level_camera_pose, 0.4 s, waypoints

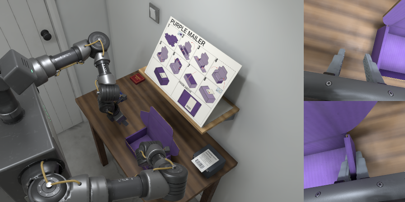R 63 1187 649, 46 83 31, 57 0 -82, 9. L -149 1099 847, 30 93 22, 57 0 -82, 41. Base. Camera 1212, 0 74 67, 100 0 0
R516797412546583531557500418009 L463775462530593522557500418041 B500500500

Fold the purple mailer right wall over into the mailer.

R516798413549581533556500417000 L469770465556583502524486404041
